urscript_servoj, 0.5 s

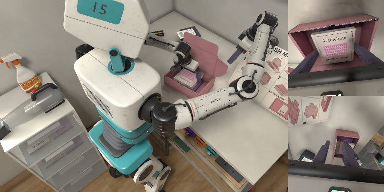R joints 89 27 -61 53 91 -105 -66, 592 -188 261, -3 34 -94, -100 -8 0, 45. L joints 75 11 -84 93 58 -93 85, 494 -5 84, 30 4 -95, -9 100 1, 121. Torso joints 367. Base. Camera -260 -551 1081, 37 50 -78, 72 -69 -9
servoj([1.5540, 0.4673, -1.0605, 0.9298, 1.5871, -1.8360, -1.1494]) # right
rq_move(166) # right
servoj([1.3126, 0.1842, -1.4650, 1.6151, 1.0086, -1.6197, 1.4834]) # left
rq_move(14) # left
set_torso([0.367])
set_base([0.000, 0.000, 0.0000])

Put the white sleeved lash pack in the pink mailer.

servoj([1.2367, 0.1801, -1.5123, 1.5727, 0.9299, -1.5417, 1.4797]) # left
rq_move(0) # left
set_base([0.000, 0.000, -0.0001])
